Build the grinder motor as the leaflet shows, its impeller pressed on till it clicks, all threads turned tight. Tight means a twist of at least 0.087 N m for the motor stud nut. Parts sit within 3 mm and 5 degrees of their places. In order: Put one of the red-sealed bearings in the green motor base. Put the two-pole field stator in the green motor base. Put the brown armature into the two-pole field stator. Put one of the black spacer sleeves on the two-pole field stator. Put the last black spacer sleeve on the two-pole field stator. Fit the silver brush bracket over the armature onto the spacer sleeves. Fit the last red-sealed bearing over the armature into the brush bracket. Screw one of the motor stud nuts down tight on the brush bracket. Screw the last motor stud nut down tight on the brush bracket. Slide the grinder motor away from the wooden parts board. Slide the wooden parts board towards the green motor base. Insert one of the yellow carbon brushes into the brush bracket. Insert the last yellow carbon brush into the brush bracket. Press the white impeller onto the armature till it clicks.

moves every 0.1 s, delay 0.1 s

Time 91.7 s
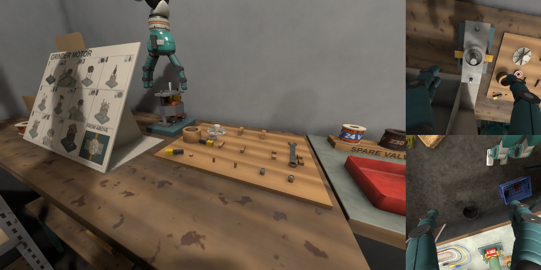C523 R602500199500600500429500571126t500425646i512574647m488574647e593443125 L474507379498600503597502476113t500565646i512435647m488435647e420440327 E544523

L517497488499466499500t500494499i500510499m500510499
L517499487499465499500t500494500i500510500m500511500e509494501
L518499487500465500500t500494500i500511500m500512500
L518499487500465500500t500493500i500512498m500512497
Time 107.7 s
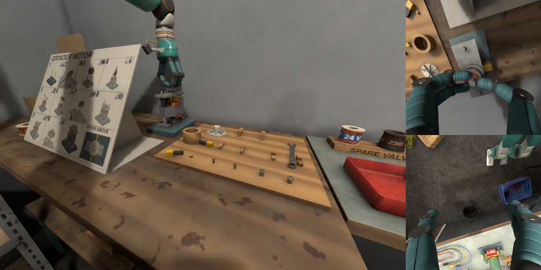C523 R602501199500600500429500571126t500425646i512574647m488574647e593443126 L475512388501600500428500569011t500515629i512486630m488486630e428440330 E544523

L498513500i500497503m500495503
L498514500i500496503
hold
L498511500
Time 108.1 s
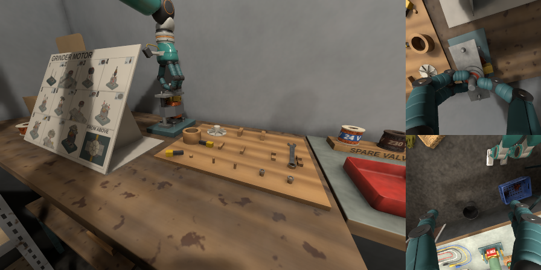C523 R602501199500600500429500571126t500425646i512574647m488574647e593443126 L475514388501600500428500569012t500515629i512486630m488486631e429441331 E544523

hold
Lt500505504
hold
Li500496503
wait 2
L498508500t500506504i500495503
L499506500
L500503500
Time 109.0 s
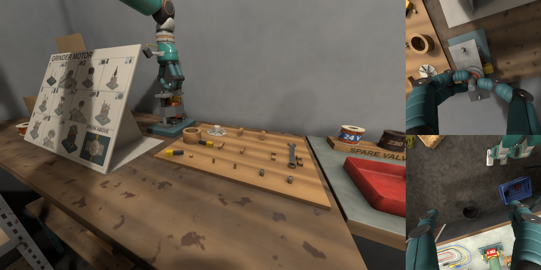C523 R602501199500600500429500571126t500425646i512574647m488574647e593443126 L475513388500600500428500569013t500515629i512485630m488485631e429441330 E544523

L500501499
L500501499
L499501500t500503502
Lt500502501i500500501m500499500
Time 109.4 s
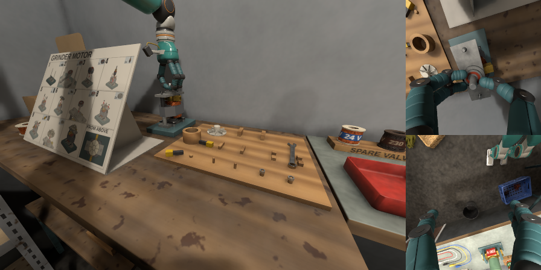C523 R602501199500600500429500571126t500425646i512574647m488574647e593443125 L475513388500600500428500569020t500519632i512482633m488482633e428440330 E544523

Lt500501500i500502499m500501499
Lt500499500i500503498m500503498
Lt500498499i500504498
Lt500497498
Lt500497497i500501499m500502499
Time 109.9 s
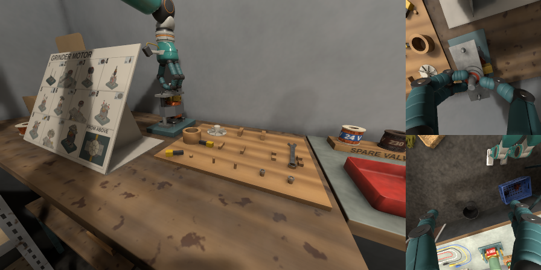C523 R602501199500600500429500571126t500425646i512574647m488574647e593443125 L475513388500600500428500569017t500518632i512485631m488484631e428440330 E544523

Lt500496497
L501501499
Lt500499500
hold
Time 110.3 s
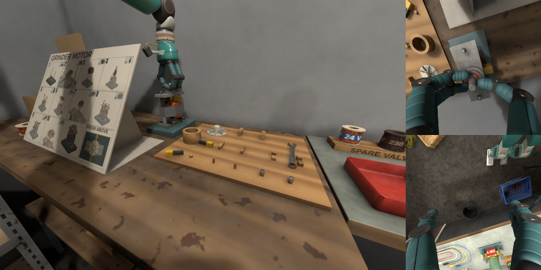C523 R602501199500600500429500571126t500425646i512574647m488574647e593443125 L475513387500600500428500569012t500515629i512485630m488486631e428440330 E544523

hold
L501488499
L504476496500501500500
L513475484500504500500
L524482470500507500500
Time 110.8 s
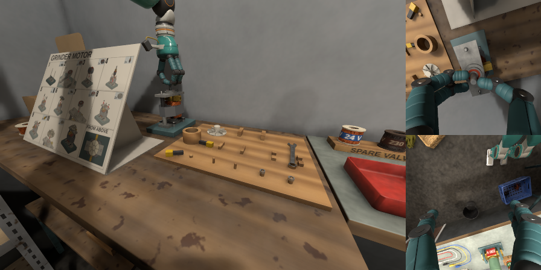C523 R602501199500600500429500571126t500425646i512574647m488574647e593443125 L476506386500600500429500570013t500515629i512485630m488486631e427438329 E544523

L531491461500508500500
L533498458500509500500e503491496
L534500458500509500500e508491498
L535500456499509500500e512490499
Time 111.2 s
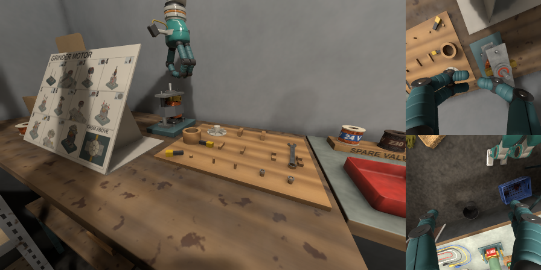C523 R602501199500600500429500571126t500425646i512574647m488574647e593443125 L492503366500600501440500580013t500515629i512485630m488486631e428434327 E544523

L534502456499509501500
L534498457500509500500
L534501456499510500500
L535501457499510499500
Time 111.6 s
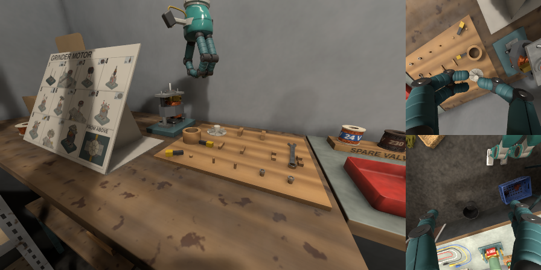C523 R602501199500600500429500571126t500425646i512574647m488574647e593443125 L507503346499600500452499588013t500515629i512485630m488486631e436430328 E544523

L534501458500509499500
L534501456500509500500e531489498
L535500456499509500500e535488496
L535500456499509500500e536490495
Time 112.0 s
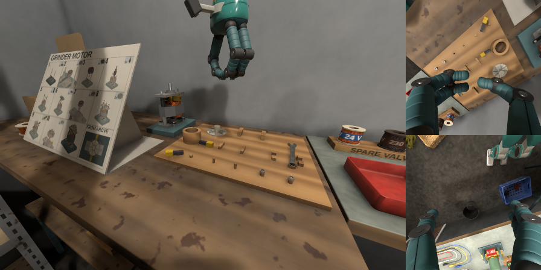C523 R602501199500600500429500571126t500425646i512574647m488574647e593443125 L522503327500600500465500594013t500515629i512485630m488486631e449426327 E544523

L534503458500509500500e538493494
L532508460500509499500
L521526473499506500500
L511545487499503500500
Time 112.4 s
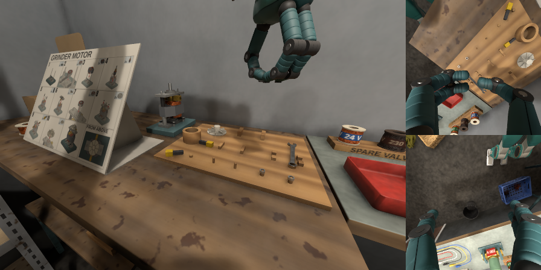C523 R602501199500600500429500571126t500425646i512574647m488574647e593443126 L535508311499600500476500597013t500515629i512485630m488486631e465425325 E544523

L504553496
L501551499
L500545500e515518504
L500539500
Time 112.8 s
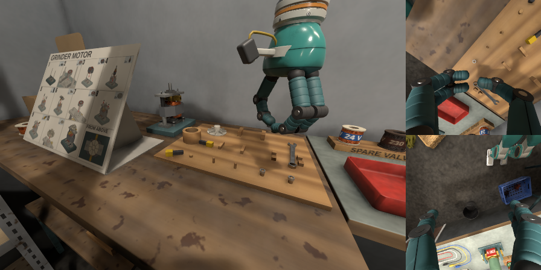C523 R602501199500600500429500571126t500425646i512574647m488574647e593443125 L536528309499600500477500597013t500515629i512485630m488486631e473434327 E544523

L500530501
L499523501
L500512500
hold
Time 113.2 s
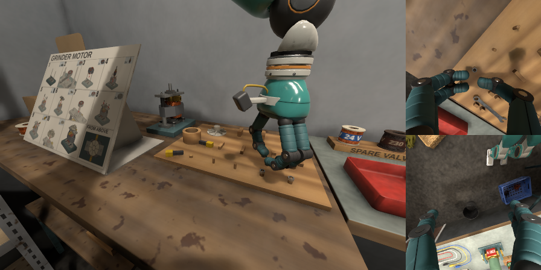C523 R602501199500600500429500571126t500425646i512574647m488574647e593443125 L536540309500600500477500597013t500515629i512485630m488486631e477439328 E544523

hold
hold
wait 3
L500499501
hold
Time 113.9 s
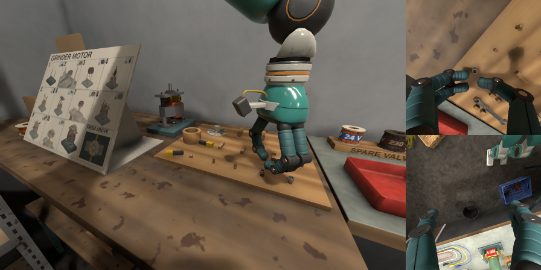C523 R602501199500600500429500571126t500425646i512574647m488574647e593443125 L536540310500600500477500597013t500515629i512485630m488486631e476439328 E544523

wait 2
L500501500
L499503500
L499505500
L499506500
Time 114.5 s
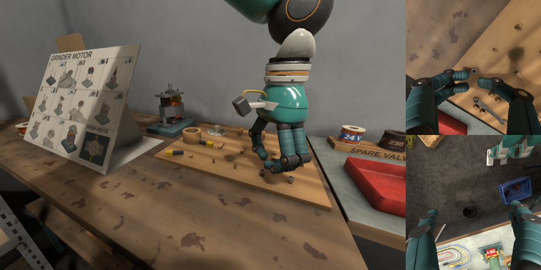C523 R602501199500600500429500571126t500425646i512574647m488574647e593443125 L536541310500600500477500597013t500515629i512485630m488486631e477440328 E544523

L499506500
L500505500
L500505500
L500505500
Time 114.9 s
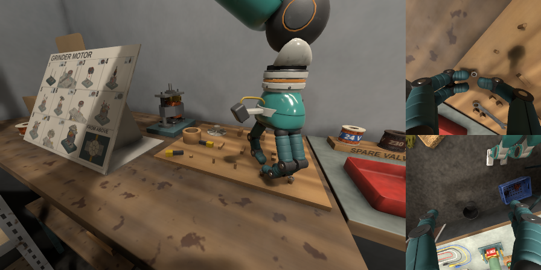C523 R602501199500600500429500571126t500425646i512574647m488574647e593443125 L535544310500600500477500597013t500515629i512485630m488486631e477441329 E544523

L500505500
L500506500
L500506500
L500505500
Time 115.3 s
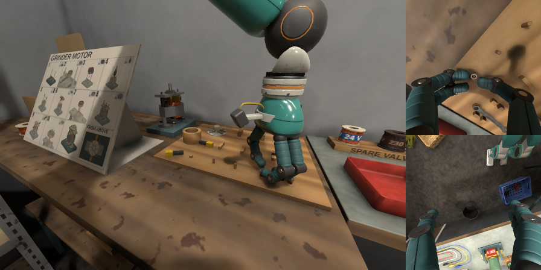C523 R602501199500600500429500571126t500425646i512574647m488574647e593443125 L535546310500600500477500597013t500515629i512485630m488486631e478443329 E544523

L500505500
L500505500
L500505500
L500505500
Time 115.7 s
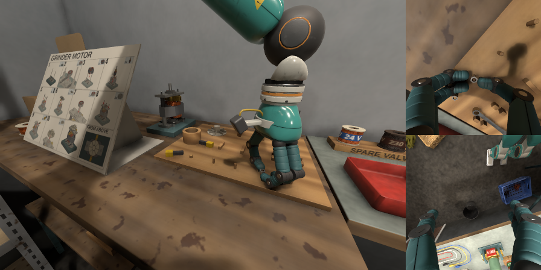C523 R602501199500600500429500571126t500425646i512574647m488574647e593443125 L535548310500600500477500597012t500515629i512486630m488486630e479444329 E544523

L500500500
Lt500501501i500500501m500499501
hold
hold
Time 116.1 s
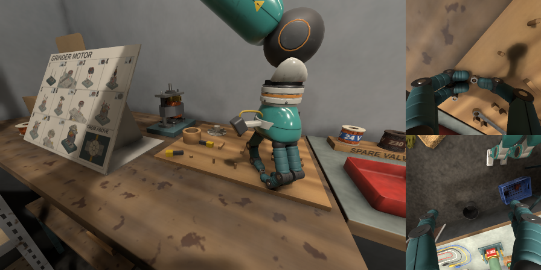C523 R602501199500600500429500571126t500425646i512574647m488574647e593443125 L535548310500600500477500597012t500515629i512486630m488486630e479444329 E544523

hold
hold
L500497500
L500494501
L501493501
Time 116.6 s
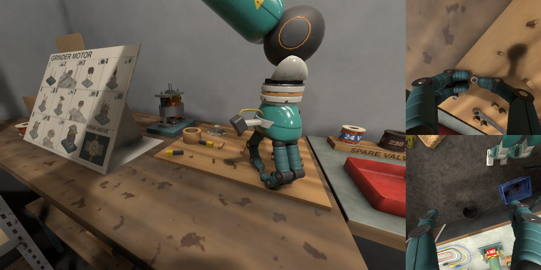C523 R602501199500600500429500571126t500425646i512574647m488574647e593443125 L535547310500600500477500597013t500516630i512486631m488485631e478443329 E544523

L500495500
hold
L500499500
Lt500495500i500504500m500504500
Li500505500m500505500
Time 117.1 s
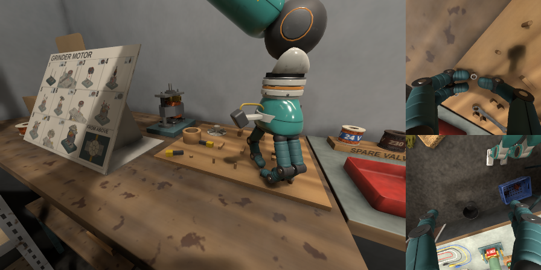C523 R602501199500600500429500571126t500425646i512574647m488574647e593443125 L535545310500600500477500597013t500516630i512486631m488485631e478442329 E544523

Lt500495500i500505500m500505500
Lt500496500i500505500m500505500
Lt500496500i500505500m500505500
Lt500501499i500501499m500505499
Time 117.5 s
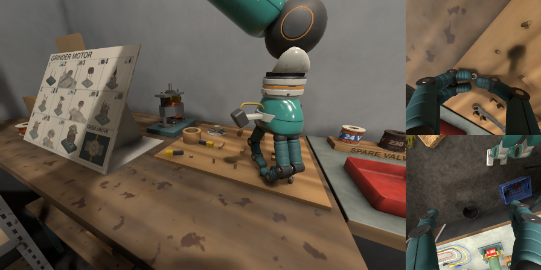C523 R602501199500600500429500571126t500425646i512574647m488574647e593443125 L535545310500600500477500597003t500511630i512490632m488491631e478442329 E544523

Lt500499498i500503498m500501499
Lt500497497i500504497m500501499
Lt500496497m500500498
Lt500495498i500505498m500501499
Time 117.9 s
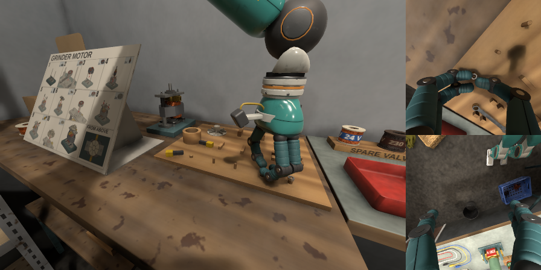C523 R602501199500600500429500571126t500425646i512574647m488574647e593443125 L535545310500600500477500597002t500511630i512490631m488494630e478442329 E544523

hold
Lt500496498
Li500506497
Lt500497498i500505497
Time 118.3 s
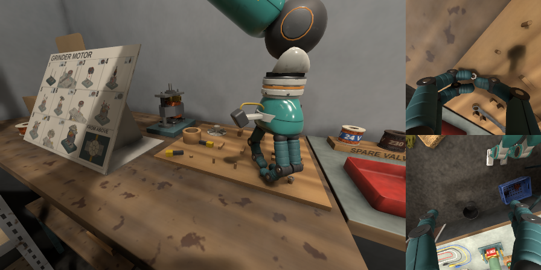C523 R602501199500600500429500571126t500425646i512574647m488574647e593443125 L535545310500600500477500597001t500510630i512490632m488495629e478442329 E544523

Lt500499499i500502499
Lt500501500i500499500m500499500
Lt500502500i500498500m500497500
Lt500504500i500496500m500496500
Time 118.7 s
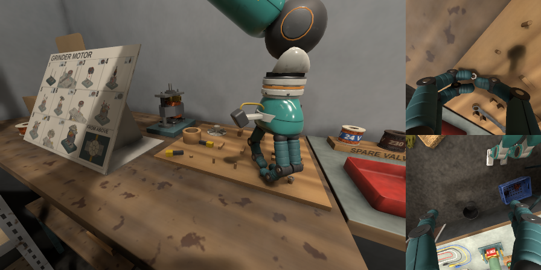C523 R602501199500600500429500571126t500425646i512574647m488574647e593443125 L535545310500600500477500597003t500511630i512489632m488494629e478442329 E544523

Lt500505500i500495500m500493501
Li500497499m500494501
Lt500502500m500495501
Li500500499
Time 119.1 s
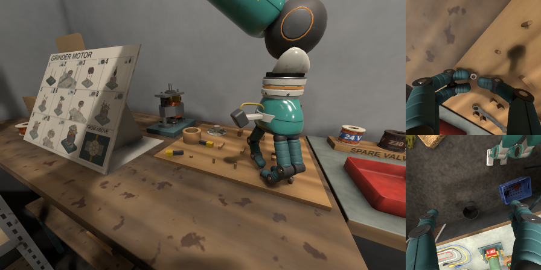C523 R602501199500600500429500571126t500425646i512574647m488574647e593443125 L535545310500600500477500597013t500516630i512485631m488487630e478442329 E544523

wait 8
L499499500
hold
hold
Lt500495500i500505500m500504501
Lt500494500
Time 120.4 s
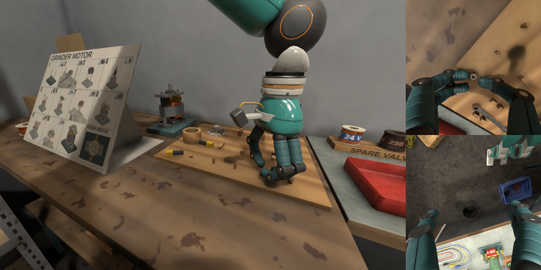C523 R602501199500600500429500571126t500425646i512574647m488574647e593443125 L535545310500600500477500597012t500515630i512486631m488487630e477442329 E544523

Li500505500m500505500
Lt500496500i500506500m500506500
Lt500501500i500501500m500506500
Lt500500499m500500499
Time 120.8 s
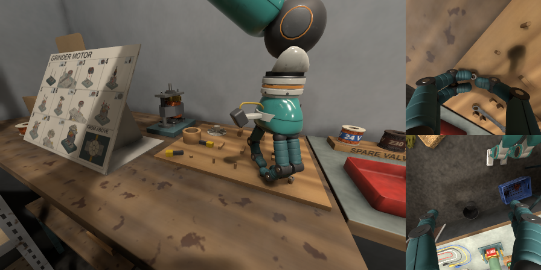C523 R602501199500600500429500571126t500425646i512574647m488574647e593443125 L535545310500600500477500597003t500511630i512490632m488492631e477442329 E544523

Lt500498498i500503498m500500499
Lt500496497i500504497m500501498
hold
Lt500496498
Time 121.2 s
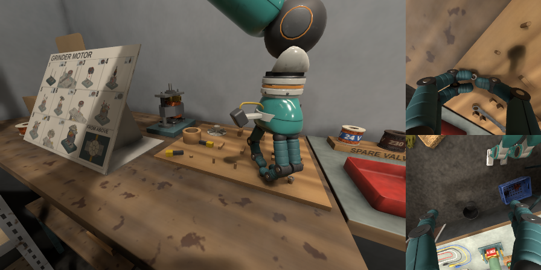C523 R602501199500600500429500571126t500425646i512574647m488574647e593443125 L535545310500600500477500597002t500511629i512490631m488494630e477442329 E544523

Li500505497
hold
hold
L500487499
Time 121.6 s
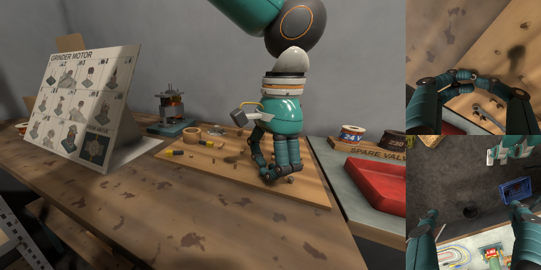C523 R602501199500600500429500571126t500425646i512574647m488574647e593443125 L535545310500600500477500597001t500511629i512490631m488495629e477442329 E544523

L500473500
L500461501500499500500
L498455502500498500500
L495451508500495500500
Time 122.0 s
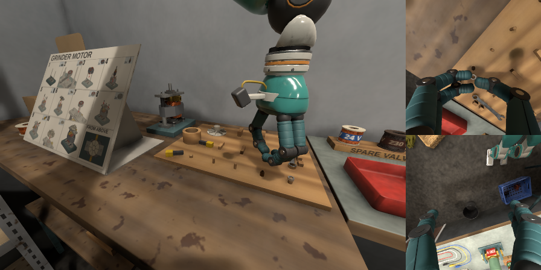C523 R602501199500600500429500571126t500425646i512574647m488574647e593443125 L535532310500600500476500597001t500511629i512490631m488495629e471434328 E544523

L491453514500491500500
L485458522500486500500e471481496
L481464530500482501500
L477474537500478501500
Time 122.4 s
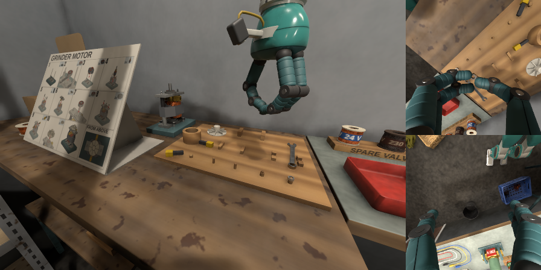C523 R602501199500600500429500571126t500425646i512574647m488574647e593443125 L530512318501600500460500592001t500511629i512490631m488495629e459426327 E544523

L474483542500475500500
L472492544500473500500
L472497545500472500500
L472500544500473500500
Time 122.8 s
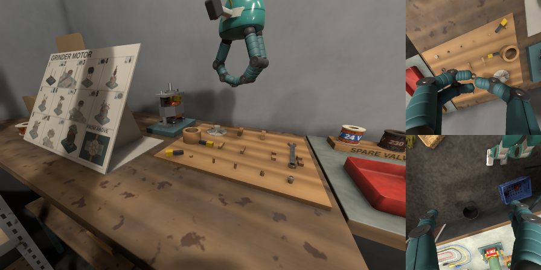C523 R602501199500600500429500571126t500425646i512574647m488574647e593443125 L517505339500600500425500566001t500511629i512490631m488495629e445428328 E544523

L472500545500473500500e483505501
L472500545500473501500e487504500
L472500545500473501500e489505501
L472502545500473500500e492507502
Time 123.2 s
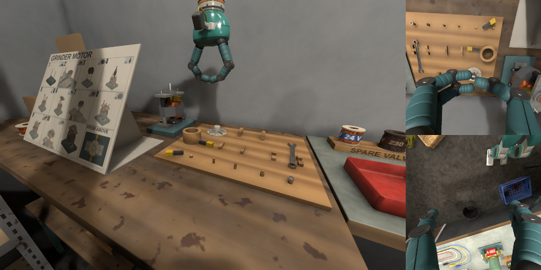C523 R602501199500600500429500571126t500425646i512574647m488574647e593443125 L506506357500600499406500534001t500511629i512490631m488495629e438431328 E544523

L472501544501473500500
L472499544501473500500
L472500544500473500500
L474501543500474500500
